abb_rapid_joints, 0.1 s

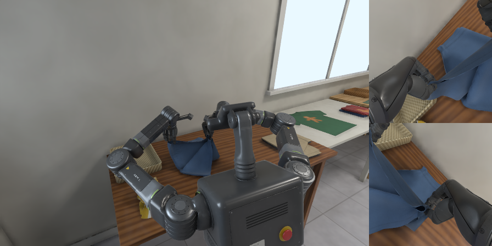R joints 119 38 -85 97 79 -77 45, 597 -117 149, -3 -1 -100, 96 28 -3, 0, tips 15 29 123, 21 44 123, 4 45 124, -12 47 122, -28 88 110. L joints 111 30 -70 94 69 -91 50, 598 95 170, -4 0 -100, -99 17 4, 0, tips 17 -33 123, 21 -44 124, 5 -43 123, -13 -47 122, -28 -49 109. Torso joints 130. Base. Camera -303 322 701, 86 -28 -41, -33 -94 -5
T_ROB_R: MoveAbsJ [118.6,37.6,-85.0,96.5,78.6,-76.5,44.7], vmax, fine, tool0;
T_ROB_R: g_MoveTo 0.1;
T_ROB_R: Set_thumb [14.9,29.1,122.9];
T_ROB_R: Set_index [20.8,43.5,123.1];
T_ROB_R: Set_middle [4.0,44.7,124.5];
T_ROB_R: Set_ring [-12.5,46.8,121.8];
T_ROB_R: Set_little [-28.1,88.3,109.6];
T_ROB_L: MoveAbsJ [111.0,30.5,-70.3,93.8,69.4,-90.9,50.3], vmax, fine, tool0;
T_ROB_L: g_MoveTo 0.0;
T_ROB_L: Set_thumb [16.7,-33.1,122.5];
T_ROB_L: Set_index [20.9,-44.4,123.5];
T_ROB_L: Set_middle [4.6,-42.8,123.3];
T_ROB_L: Set_ring [-12.6,-46.7,121.8];
T_ROB_L: Set_little [-27.9,-49.2,109.3];
Set_torso [130.2];
Set_base [0.0,0.0,0.0];

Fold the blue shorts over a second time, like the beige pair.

T_ROB_R: MoveAbsJ [117.4,35.7,-85.4,92.1,78.1,-75.9,42.6], vmax, fine, tool0;
T_ROB_R: g_MoveTo 0.0;
T_ROB_R: Set_thumb [20.3,66.0,105.7];
T_ROB_R: Set_index [17.7,25.0,111.9];
T_ROB_R: Set_middle [5.4,35.0,118.5];
T_ROB_R: Set_ring [-12.5,47.6,121.8];
T_ROB_R: Set_little [-27.8,88.4,109.8];
T_ROB_L: MoveAbsJ [110.1,28.9,-70.8,89.1,68.6,-89.2,47.3], vmax, fine, tool0;
T_ROB_L: Set_thumb [20.4,-68.9,103.7];
T_ROB_L: Set_index [17.4,-24.5,111.3];
T_ROB_L: Set_middle [5.3,-34.7,118.1];
T_ROB_L: Set_ring [-12.6,-47.3,121.8];
T_ROB_L: Set_little [-27.7,-50.0,109.3];
Set_base [-0.2,0.0,0.0];
